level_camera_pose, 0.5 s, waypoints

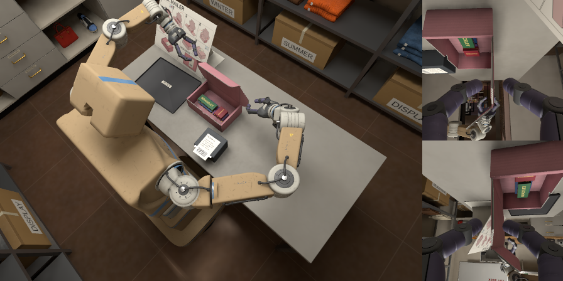R 101 928 579, -45 62 65, -83 -1 -56, 23, tips 0 -20 146, 0 20 146. L -178 927 872, 57 61 -55, 68 2 73, 24, tips 0 21 146, 0 -20 147. Base. Camera 1125, -8 91 40, 100 9 0
R525732395455562565417499444023t500500500i500500500 L455732468557561445568502573024t500500500i500500500 B500500500

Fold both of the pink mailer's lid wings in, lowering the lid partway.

R521739402451561562421500438024t500500499i500500499 L461738462557561445569500572024t500500501
